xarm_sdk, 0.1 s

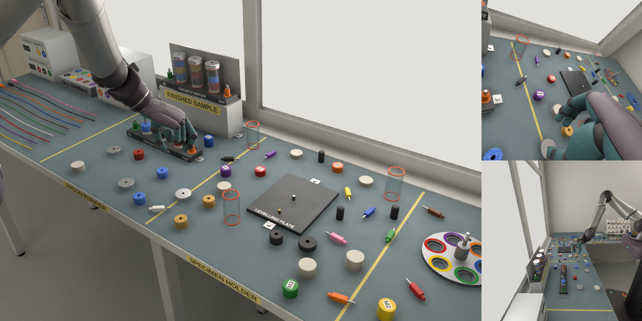R 524 2 129, 0 0 -100, 81 -59 0, 38, tips 15 20 124, 24 73 126, 6 73 125, -10 40 66, -21 39 59. Base. Camera 103 -806 665, 51 66 -55, 78 -63 -4
arm.set_servo_cartesian([523.6, 1.7, 128.9, -179.9, -0.2, 54.0])
arm.set_gripper_position(333)
arm.move_thumb(15.2, 20.5, 124.3)
arm.move_index(23.7, 73.0, 125.5)
arm.move_middle(6.5, 73.2, 124.8)
arm.move_ring(-9.7, 40.5, 65.8)
arm.move_little(-21.5, 38.9, 59.4)
base.move(0.0, 0.0, 0.0)

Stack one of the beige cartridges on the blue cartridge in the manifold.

arm.set_servo_cartesian([484.8, -60.5, 120.9, -180.1, -0.1, 44.5])
arm.set_gripper_position(332)
arm.move_thumb(15.1, 20.7, 124.3)
arm.move_index(23.6, 73.5, 125.5)
arm.move_middle(6.4, 73.8, 124.8)
arm.move_ring(-9.8, 40.5, 65.3)
arm.move_little(-20.8, 39.0, 58.8)
base.move(-0.1, -0.2, 0.0)
